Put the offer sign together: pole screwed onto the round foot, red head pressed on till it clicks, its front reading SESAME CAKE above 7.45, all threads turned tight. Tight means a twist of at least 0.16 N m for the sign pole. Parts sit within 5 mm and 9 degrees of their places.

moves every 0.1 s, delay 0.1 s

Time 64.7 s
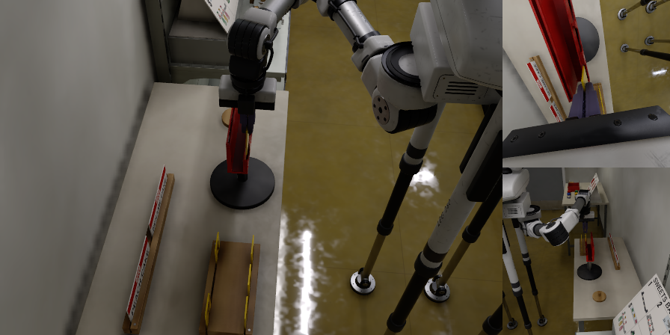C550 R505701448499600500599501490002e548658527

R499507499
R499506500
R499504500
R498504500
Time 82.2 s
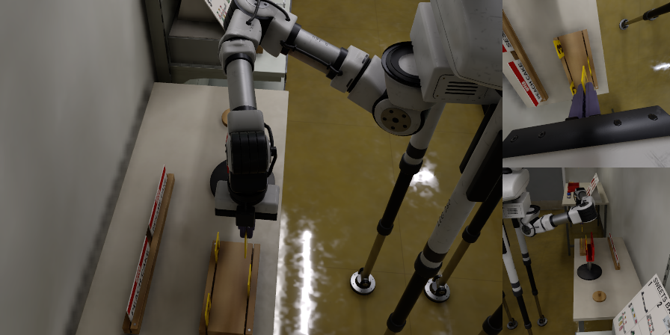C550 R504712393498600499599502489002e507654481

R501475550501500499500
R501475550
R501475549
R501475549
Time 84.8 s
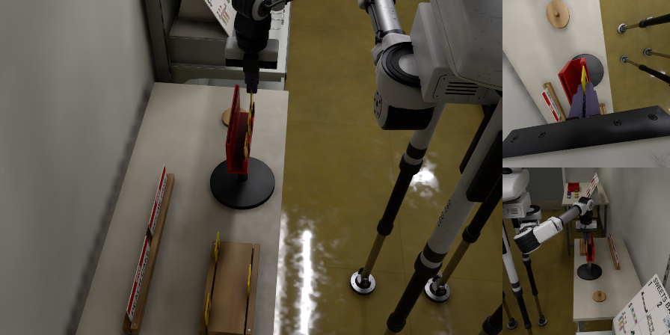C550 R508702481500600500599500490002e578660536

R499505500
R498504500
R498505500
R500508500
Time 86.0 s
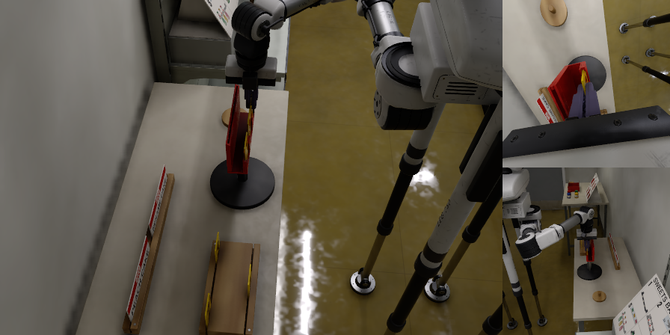C550 R508715481500600500599500490002e578666537

hold
hold
R500500500500500500518
hold
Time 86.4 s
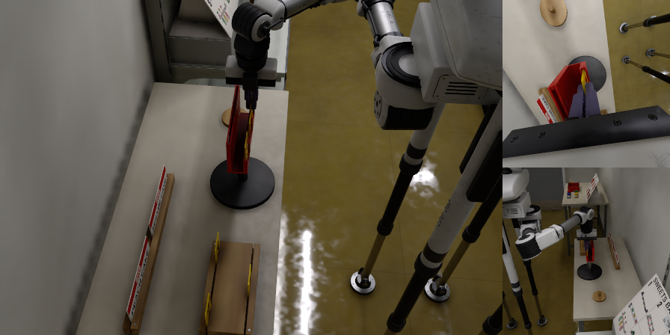C550 R508715481500600500599500489002e578666537

hold
hold
hold
hold
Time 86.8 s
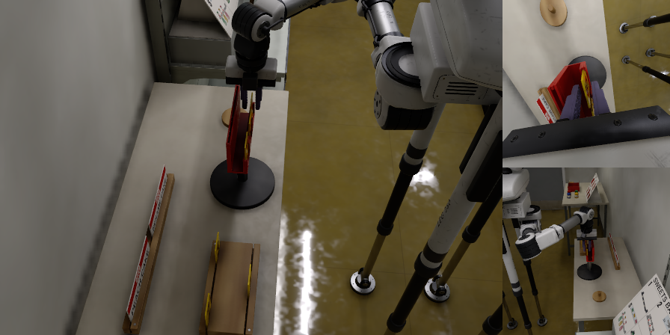C550 R508715481500600500599500489020e578666537

R500494500
R500484500
R498470499
R496458497
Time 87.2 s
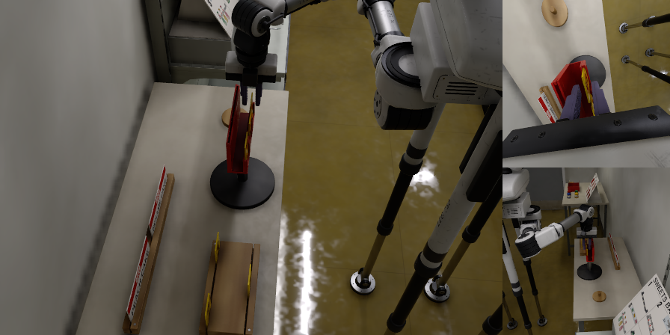C550 R508710481500600500599500489020e578664537

R490458491
R483468483
R474485475
R467504469
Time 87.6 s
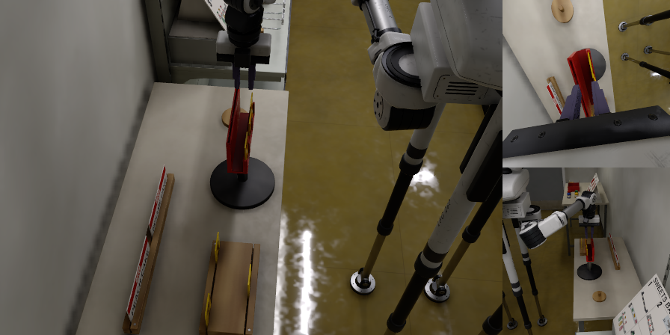C550 R502695476500600500599500489020e572656534

R464519466
R464526465
R464529466
R464530466
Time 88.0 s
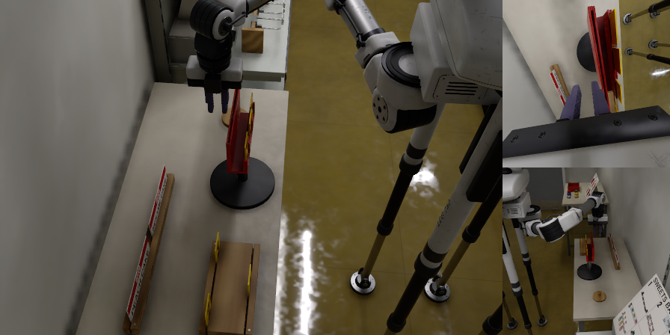C550 R487702462501600500599499490020e552653527

R464530466
R464530466
R464530466
R464530465
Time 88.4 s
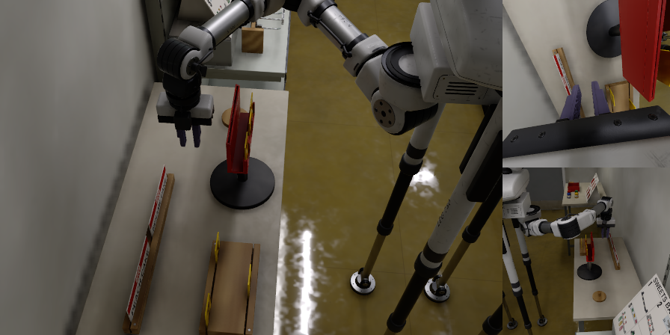C550 R471715448501600500599499489020e533657517

R464530465
R464531466
R467534470
R473539475
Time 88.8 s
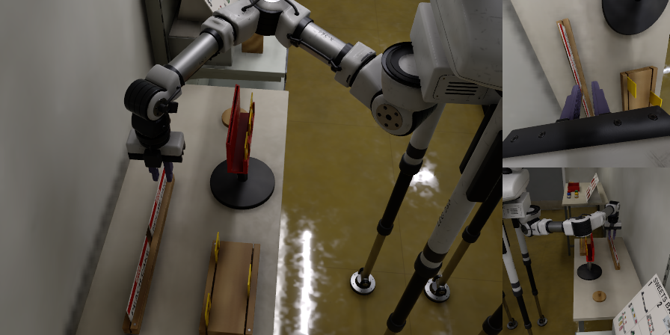C550 R456727434501600500599499489020e517664503

R483539484
R492533492
R497521498
R499509500
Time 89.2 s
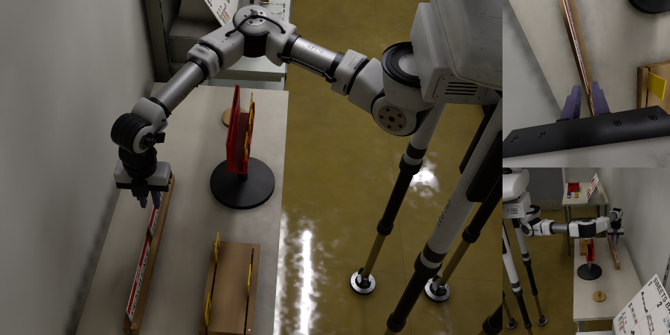C550 R450742428501600500599499489020e509672495

hold
hold
R500500500500499500500
hold
hold
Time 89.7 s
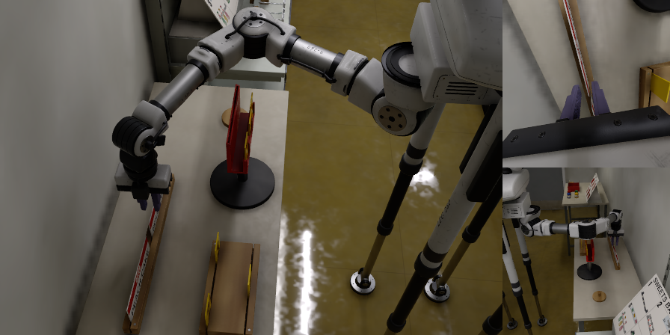C550 R450743428500600500599500490020e509674495

R500503506
R500505513
R500509514
R500513511
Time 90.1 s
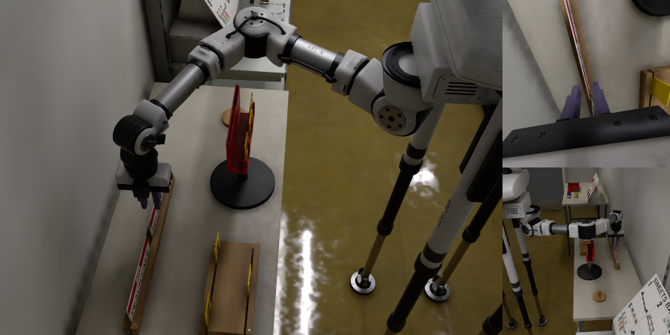C550 R450744430500600500600500490020e510674497

R500517506
R500518502
R500516500
R500513500
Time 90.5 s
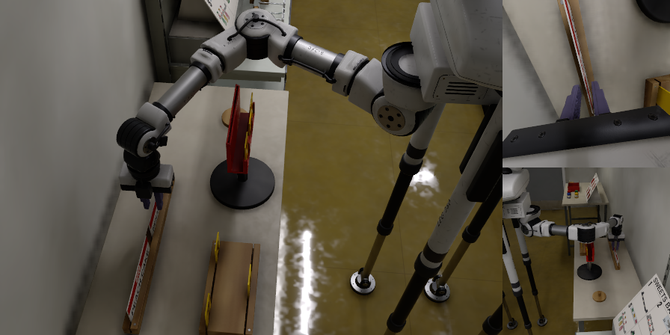C550 R450751433500600500600500490020e511677498

R500507500
hold
hold
R500500500500500500480
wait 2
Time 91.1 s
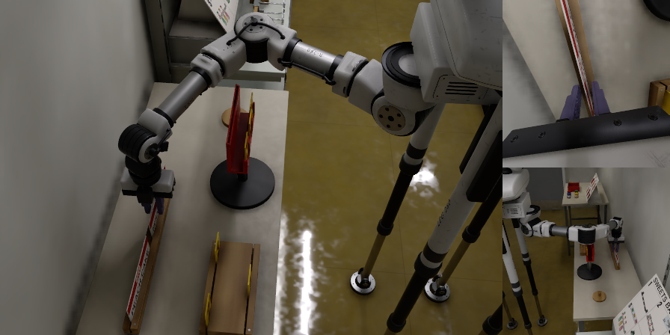C550 R450754433500600500600500490020e510679498

hold
hold
hold
hold
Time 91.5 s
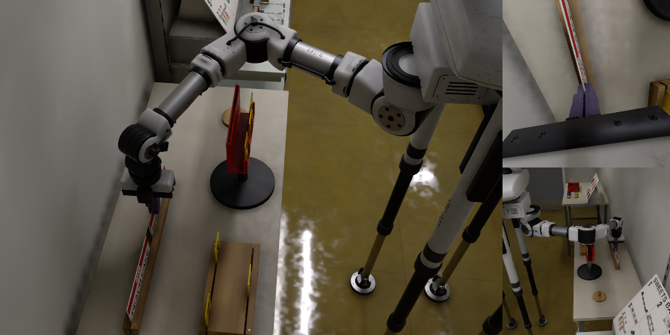C550 R450754433500600500600500490001e510679498

hold
R500490500
R500477500
R500462500
R500453501
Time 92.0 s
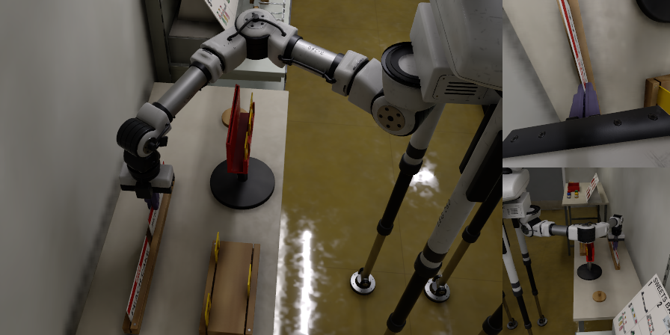C550 R450748433500600500600500490001e511677498

R503448503
R508447505
R514447507
R519449510500500500500
